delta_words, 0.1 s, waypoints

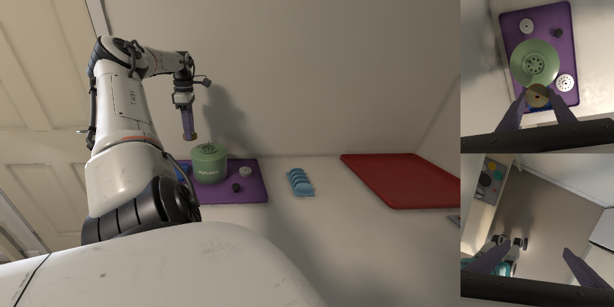R 385 113 -324, 0 100 0, 29 0 -96, 128. L -161 306 684, 1 100 0, 1 0 -100, 55. Base. Head 73 30. Camera 514, 0 50 86, 100 0 0

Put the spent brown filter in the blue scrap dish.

R left 1 tipaway 0 L left 47 down 11 away 1 tipaway 0 close 9 B500500500 E496501
